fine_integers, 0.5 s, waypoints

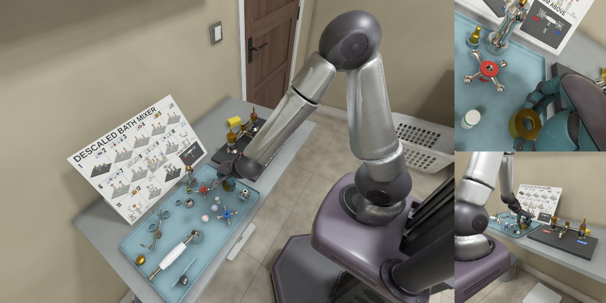R 469 143 851, 0 0 -100, 96 -27 0, 33, tips 15 22 124, 24 71 125, 6 71 125, -10 40 61, -21 40 55. Base. Camera 121 470 1504, 50 -50 -71, -76 -65 -9
46887,14305,85147,25025,18977,37,3347,1523,2243,12426,2370,7085,12508,614,7095,12485,-981,4025,6121,-2109,3951,5540,0,0,0

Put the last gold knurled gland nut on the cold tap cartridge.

48936,8252,91385,22090,22347,-37,1887,1791,4989,11559,2178,5671,12160,578,5689,11998,-979,4072,5779,-2124,4054,5233,-5,-8,0
